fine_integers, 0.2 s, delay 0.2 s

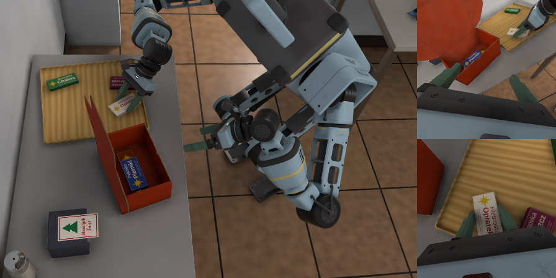R 589 -151 21, 62 11 -78, 18 -98 1, 50. L 503 151 151, 64 -52 -57, -77 -48 -42, 110. Base. Camera 958 743 1221, -37 -44 -82, -85 51 11
58875,-15135,2094,-28985,-2721,-10290,5019,50299,15147,15061,22347,-15596,14285,11000,0,0,0

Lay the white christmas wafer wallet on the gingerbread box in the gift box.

59121,-14703,4491,-28862,-2798,-10303,4604,50293,15140,15077,22346,-15596,14287,11000,-3,15,0
